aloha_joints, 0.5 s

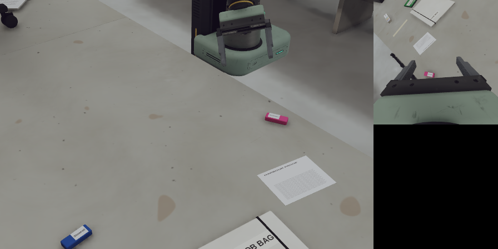R joints 58 0 6 127 66 15 123, 396 -363 189, 63 -41 -66, -71 -66 -25, 105. Torso joints 322. Base. Camera 1012 -1071 693, -61 51 -61, 64 77 1
[1.006, -0.006, 0.108, 2.217, 1.149, 0.258, 2.139, 0.96, 0.322, 0.000, 0.000, 0.000]

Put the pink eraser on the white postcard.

[0.884, 0.153, 0.390, 2.283, 1.230, -0.426, 2.286, 0.91, 0.322, 0.000, 0.000, 0.000]
